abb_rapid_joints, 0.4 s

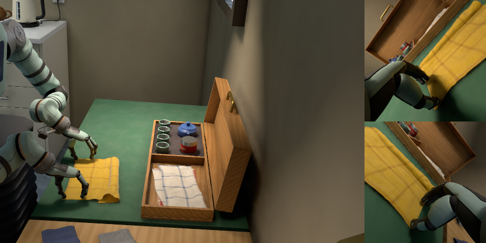R joints 14 42 -48 134 20 -94 90, 369 -145 798, 17 2 -98, 98 8 17, 41, tips 13 12 105, 18 66 106, 3 66 106. L joints 28 32 -66 130 27 -123 121, 349 82 797, 17 1 -99, -98 -8 -17, 40, tips 13 -13 105, 18 -66 105, 3 -66 105. Torso joints 238. Base. Camera 630 -1145 1483, 3 92 -40, 100 0 8
T_ROB_R: MoveAbsJ [14.5,42.0,-47.9,134.3,20.0,-94.4,89.7], vmax, fine, tool0;
T_ROB_R: g_MoveTo 41.5;
T_ROB_R: Set_thumb [12.7,11.5,104.6];
T_ROB_R: Set_index [18.0,65.6,105.6];
T_ROB_R: Set_middle [3.1,65.6,105.6];
T_ROB_L: MoveAbsJ [28.2,32.0,-66.2,130.4,27.1,-123.4,121.3], vmax, fine, tool0;
T_ROB_L: g_MoveTo 40.4;
T_ROB_L: Set_thumb [12.7,-12.9,104.6];
T_ROB_L: Set_index [17.8,-65.6,105.4];
T_ROB_L: Set_middle [3.3,-66.1,105.2];
Set_torso [238.0];
Set_base [0.0,0.0,0.0];

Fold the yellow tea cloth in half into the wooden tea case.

T_ROB_R: MoveAbsJ [14.9,41.3,-47.1,134.7,22.8,-96.8,89.3], vmax, fine, tool0;
T_ROB_R: g_MoveTo 36.2;
T_ROB_R: Set_thumb [12.7,14.6,104.6];
T_ROB_R: Set_index [18.0,63.4,105.7];
T_ROB_R: Set_middle [3.2,63.4,105.6];
T_ROB_L: MoveAbsJ [27.9,31.3,-65.3,130.8,28.4,-124.6,120.8], vmax, fine, tool0;
T_ROB_L: g_MoveTo 34.5;
T_ROB_L: Set_thumb [13.4,-19.0,104.5];
T_ROB_L: Set_index [17.8,-60.6,105.4];
T_ROB_L: Set_middle [3.3,-62.9,105.1];
Set_base [-0.1,0.0,0.0];
